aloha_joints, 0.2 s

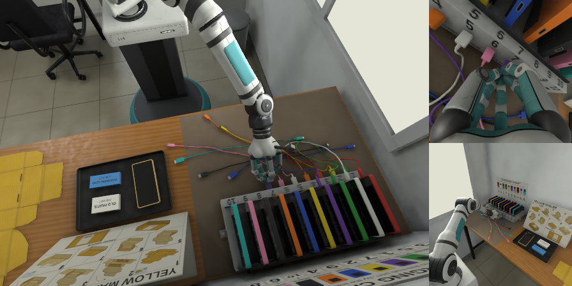R joints -36 62 71 92 -27 39, 791 384 853, 79 1 -62, -18 -95 -24, 4, tips 0 -10 147, 16 -6 147, 8 10 146, -2 6 150, -8 -3 151. Torso joints 654. Base. Camera 937 183 1599, -38 6 -92, 20 98 -2
[-0.620, 1.078, 1.235, 1.609, -0.471, 0.681, 0.02, 0.000, -0.010, 0.147, 0.016, -0.006, 0.147, 0.008, 0.010, 0.146, -0.002, 0.006, 0.150, -0.008, -0.003, 0.151, 0.654, 0.000, 0.000, 0.000]

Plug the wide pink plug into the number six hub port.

[-0.617, 1.080, 1.232, 1.613, -0.467, 0.676, 0.00, 0.000, 0.000, 0.141, 0.003, -0.001, 0.139, 0.000, 0.001, 0.139, 0.006, -0.010, 0.140, 0.010, 0.004, 0.140, 0.654, 0.000, 0.000, 0.000]
